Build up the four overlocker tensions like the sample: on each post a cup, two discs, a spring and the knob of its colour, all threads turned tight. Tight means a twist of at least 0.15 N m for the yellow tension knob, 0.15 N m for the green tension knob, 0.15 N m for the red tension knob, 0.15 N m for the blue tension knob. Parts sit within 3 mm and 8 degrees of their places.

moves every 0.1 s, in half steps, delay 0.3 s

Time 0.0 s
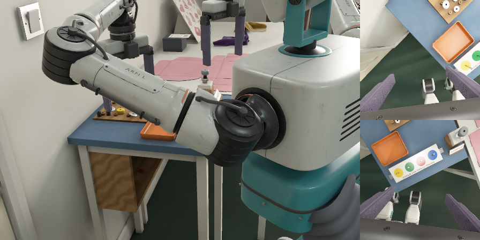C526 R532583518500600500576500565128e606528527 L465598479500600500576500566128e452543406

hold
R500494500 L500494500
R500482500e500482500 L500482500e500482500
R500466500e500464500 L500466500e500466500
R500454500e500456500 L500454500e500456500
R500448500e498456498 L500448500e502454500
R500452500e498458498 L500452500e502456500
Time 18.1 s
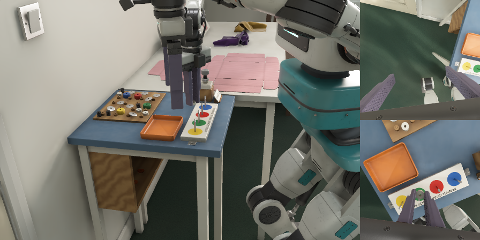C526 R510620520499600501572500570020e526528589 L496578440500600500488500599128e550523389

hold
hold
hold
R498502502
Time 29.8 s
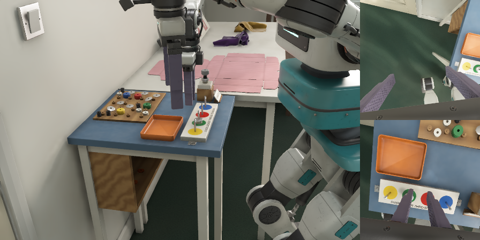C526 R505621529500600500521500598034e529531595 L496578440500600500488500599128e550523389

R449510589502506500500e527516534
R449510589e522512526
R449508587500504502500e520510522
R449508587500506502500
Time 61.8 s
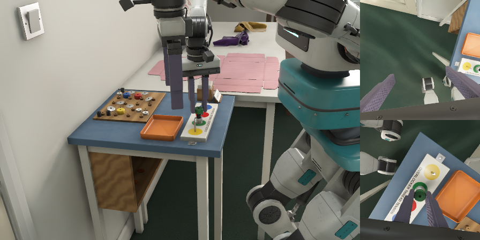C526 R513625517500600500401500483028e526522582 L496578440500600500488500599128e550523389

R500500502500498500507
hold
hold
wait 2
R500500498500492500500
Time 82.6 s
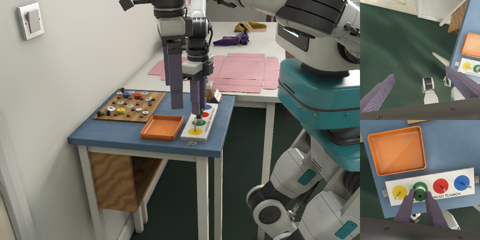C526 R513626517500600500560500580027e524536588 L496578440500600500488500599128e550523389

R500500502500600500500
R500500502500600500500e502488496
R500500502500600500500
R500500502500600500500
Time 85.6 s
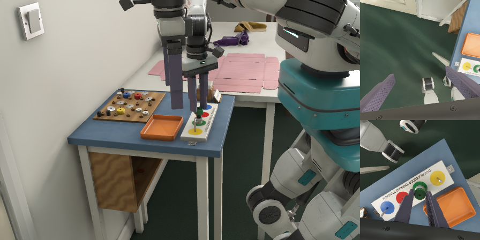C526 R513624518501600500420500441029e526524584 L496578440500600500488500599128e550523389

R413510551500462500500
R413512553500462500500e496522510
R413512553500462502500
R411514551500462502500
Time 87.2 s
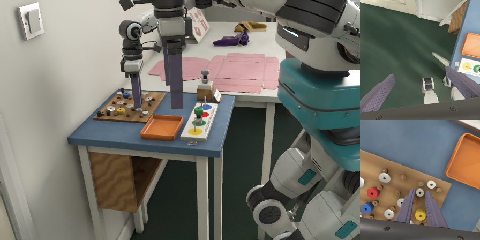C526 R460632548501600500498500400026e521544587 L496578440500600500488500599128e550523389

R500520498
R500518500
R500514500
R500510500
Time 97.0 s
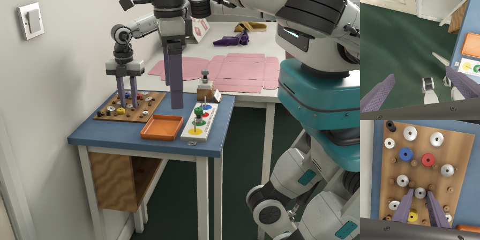C526 R450638559500600500597500477033e519551583 L496578440500600500488500599128e550523389

hold
R500500498500500500492
hold
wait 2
R500482502
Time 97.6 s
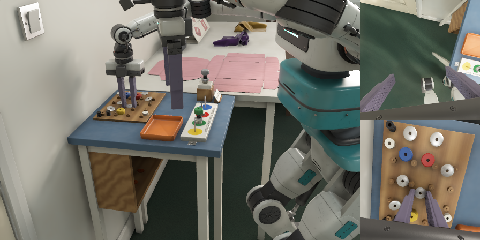C526 R450638559500600500597500477027e519551583 L496578440500600500488500599128e550523389

R502466500
R520456494
R540456485500498500500
R564464477
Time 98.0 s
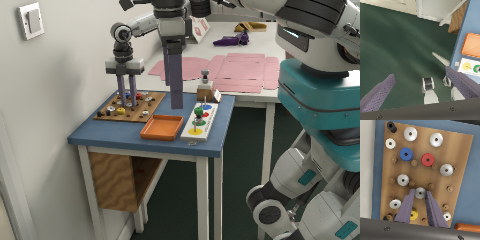C526 R450635559500600500597500477027e519551583 L496578440500600500488500599128e550523389

R584474469e531464548
R593484464500500498500e533468543
R597490464
R597492464500498496500
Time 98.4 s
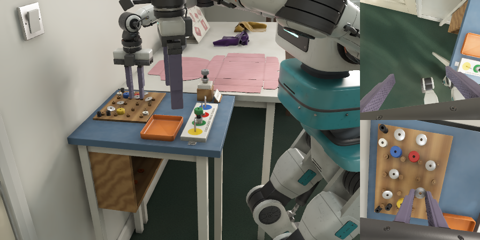C526 R461627555499600500598501478027e523544591 L496578440500600500488500599128e550523389

R595492464
R595492464
R595490462
R593488460500498498500e510482506
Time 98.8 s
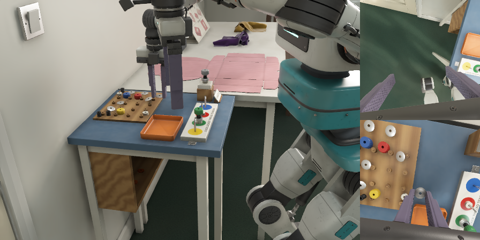C526 R484624546499600500598501479027e532538601 L496578440500600500488500599128e550523389

R589488459e504480498
R579494461e498486492
R563500467
R544510477
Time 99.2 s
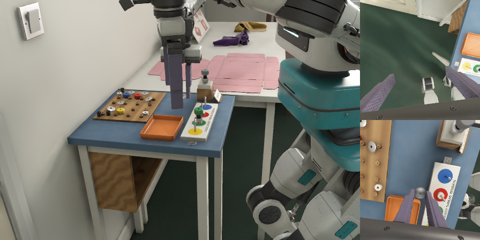C526 R503621538499600500598501480027e534535604 L496578440500600500488500599128e550523389

R528516486
R514512494500498500500
R504504498
hold
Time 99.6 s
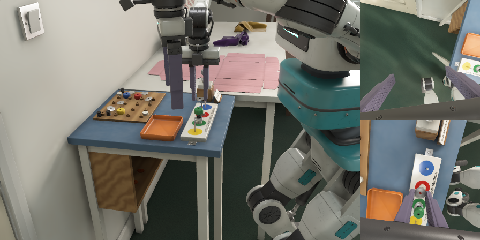C526 R515622532500600500598500480027e533533602 L496578440500600500488500599128e550523389

hold
R500502500
R500506500
R500510500
R500512500
R500518500
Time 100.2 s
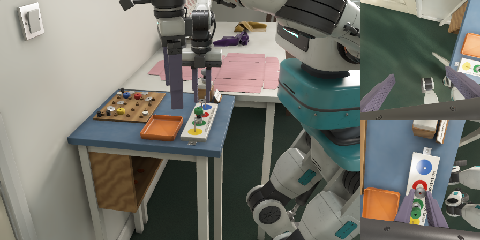C526 R516623531500600500598500481027e533534601 L496578440500600500488500599128e550523389

R500524500
R500528500
R500532500
R500528500
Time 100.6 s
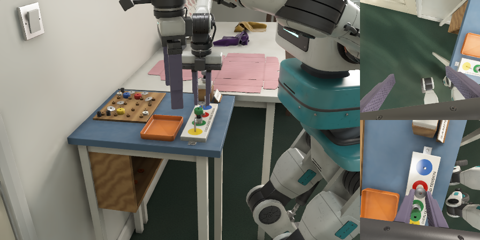C526 R516627531500600500598500481027e532536601 L496578440500600500488500599128e550523389

R500516500
hold
hold
hold
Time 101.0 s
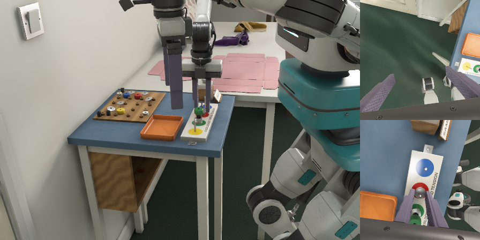C526 R516633531500600500598500481027e530539600 L496578440500600500488500599128e550523389

R500500500500500500510
R500500500500500500507
hold
hold
R500494500
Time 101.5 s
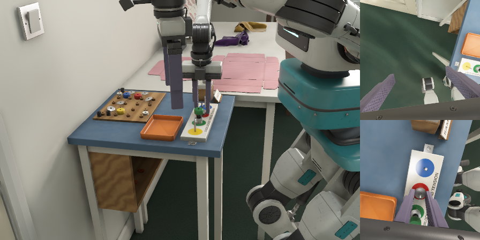C526 R516633531500600500598500481028e530539600 L496578440500600500488500599128e550523389

R500482500
R500466500
R500452500e512474506
R482452504502496498500e508472498
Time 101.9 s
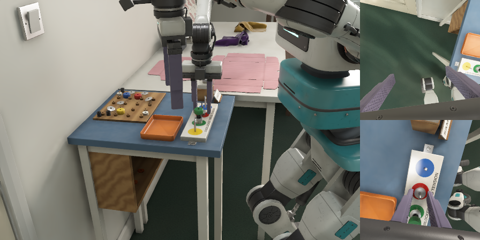C526 R516632531500600500598500481034e531538600 L496578440500600500488500599128e550523389

R450464513508488498500
R422480519512480498500
R410494521514474498500
R406504524516472500500
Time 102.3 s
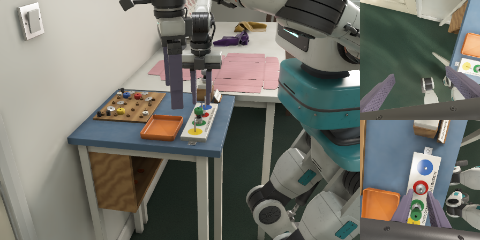C526 R515624532500600501598500482034e532534601 L496578440500600500488500599128e550523389

R402506526518472502500
R402506526518472502500e471502450
R402506526516472504500e473502450
R402506526516472506500
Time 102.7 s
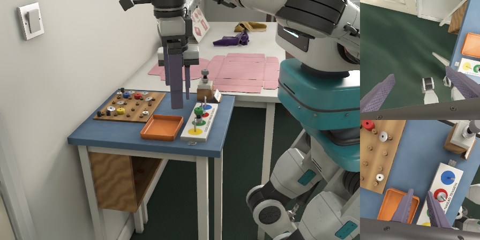C526 R496621536501599511600499500034e527534594 L496578440500600500488500599128e550523389

R402504526516472506500
R400506526516472506500
R400506526516470508500
R402506526516470510500
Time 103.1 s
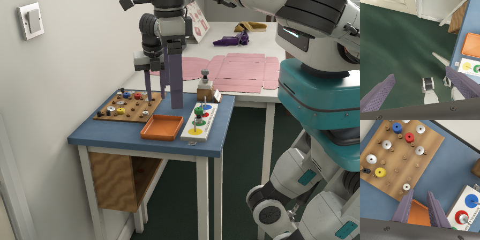C526 R474623542496597523598499521034e521535583 L496578440500600500488500599128e550523389

R402508526516472510500
R410514523516472510500
R424520519514470512500
R444524515512472512500
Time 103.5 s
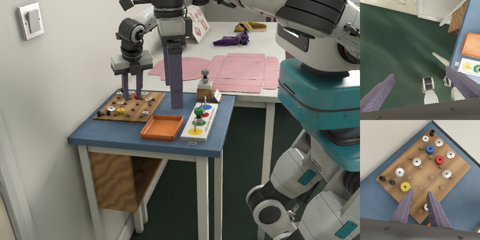C526 R453624547486594532591499542034e517539573 L496578440500600500488500599128e550523389

R466528509510476510500
R484522502508484508500
R494510500504492504500
hold
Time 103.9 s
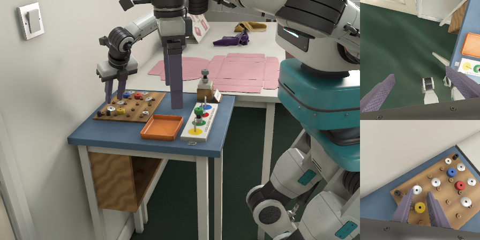C526 R437628552473589538580499560034e515545566 L496578440500600500488500599128e550523389

hold
R496504504506500504500
R492508508510500508500
R492516508508500506500
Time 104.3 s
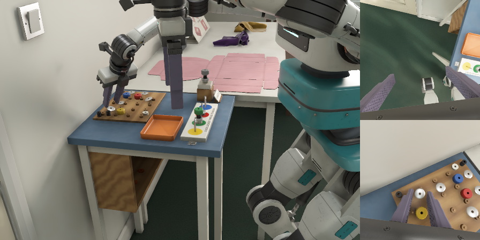C526 R435631552467586539575499566034e515546566 L496578440500600500488500599128e550523389

R494522508e498522498
R494518506e500524504
R496512506e502512504
R498506502
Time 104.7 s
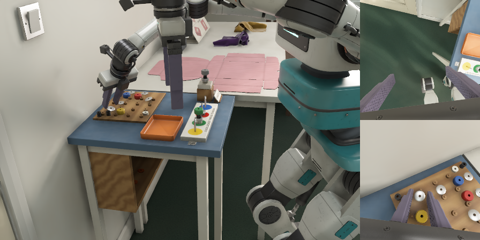C526 R433632553464583543575498566034e514548565 L496578440500600500488500599128e550523389

hold
hold
R500500500500500500487
hold
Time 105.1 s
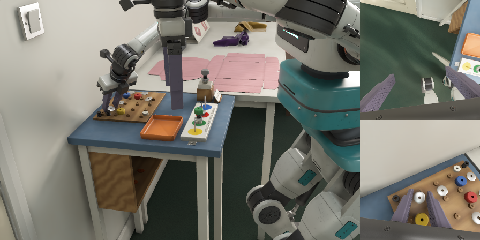C526 R433636554464583543575498566034e514551565 L496578440500600500488500599128e550523389

hold
hold
hold
hold
hold
